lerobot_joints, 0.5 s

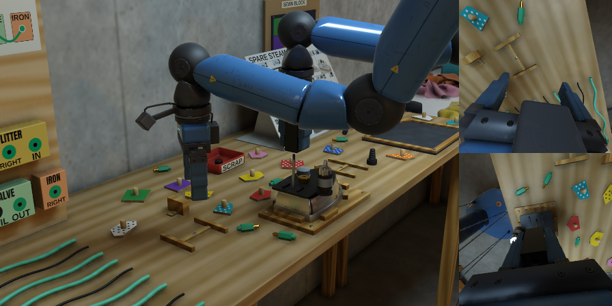R joints -49 37 63 0 -101 128, 452 214 182, 0 0 -100, 98 20 0, 34. L joints 29 19 87 0 -105 -147, 488 442 142, 0 0 -100, -88 48 0, 94. Torso joints 845. Base. Camera -308 1007 536, 73 -60 -33, -64 -77 -2
{"right_j1.pos": -49.2, "right_j2.pos": 37.3, "right_j3.pos": 63.4, "right_j4.pos": -0.1, "right_j5.pos": -100.7, "right_j6.pos": 127.8, "right_grip.pos": 36, "left_j1.pos": 29.1, "left_j2.pos": 18.5, "left_j3.pos": 86.8, "left_j4.pos": 0.0, "left_j5.pos": -105.4, "left_j6.pos": -147.5, "left_grip.pos": 100, "t1.pos": 845.0, "forward.pos": 0.0, "left.pos": 0.0, "turn_left.pos": 0.0}

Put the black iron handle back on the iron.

{"right_j1.pos": -48.9, "right_j2.pos": 37.6, "right_j3.pos": 61.0, "right_j4.pos": 0.3, "right_j5.pos": -98.9, "right_j6.pos": 127.5, "right_grip.pos": 26, "left_j1.pos": 29.1, "left_j2.pos": 18.5, "left_j3.pos": 86.9, "left_j4.pos": 0.1, "left_j5.pos": -105.5, "left_j6.pos": -147.5, "left_grip.pos": 100, "t1.pos": 845.0, "forward.pos": -0.1, "left.pos": 0.0, "turn_left.pos": 0.0}
